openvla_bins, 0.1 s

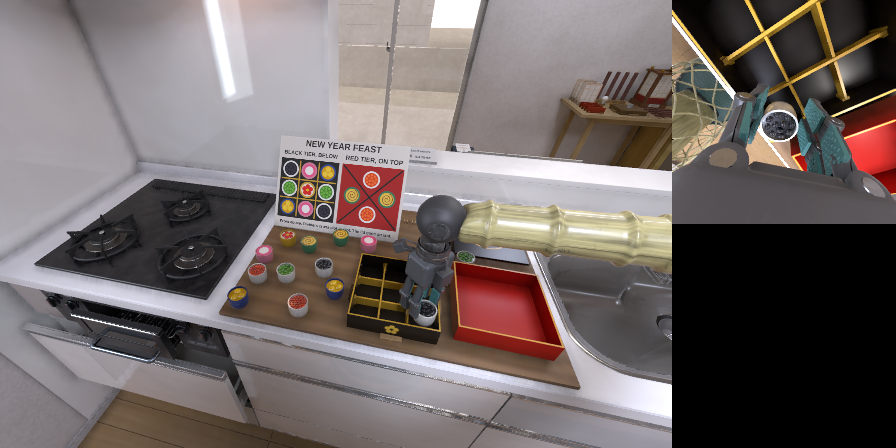R 192 174 684, 1 79 61, 85 -33 42, 49. Base. Camera 653, 0 -79 -61

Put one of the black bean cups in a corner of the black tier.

128 132 132 130 127 129 109 128 128 128
